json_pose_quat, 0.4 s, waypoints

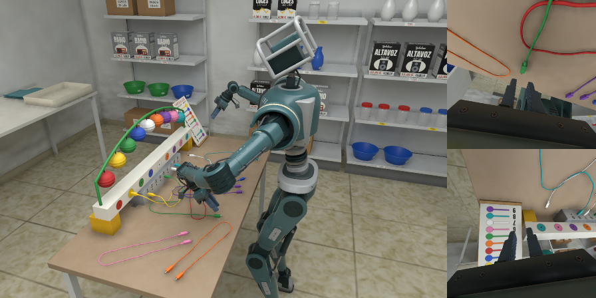R 500 -343 203, 52 21 -82, -38 93 0, 22. L 264 295 57, -55 -13 -82, 24 -97 0, 22. Base. Camera -105 1307 890, 28 -84 -46, -95 -31 -1
{"right": {"position": [0.500, -0.343, 0.203], "rotation": [0.290, -0.184, 0.937, 0.057], "gripper": 0.022}, "left": {"position": [0.264, 0.295, 0.057], "rotation": [0.035, 0.948, 0.113, -0.296], "gripper": 0.022}, "base": [0.000, 0.000, 0.000]}

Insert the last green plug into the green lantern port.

{"left": {"position": [0.263, 0.294, 0.019], "rotation": [0.036, 0.947, 0.116, -0.297], "gripper": 0.000}}
